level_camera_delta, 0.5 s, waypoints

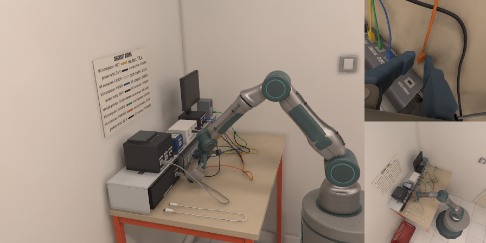R 33 753 1538, -13 82 56, -17 54 -83, 24. Base. Camera 1594, -2 31 95, 100 8 0

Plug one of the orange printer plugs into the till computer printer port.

R497491486500500500500 B500500500
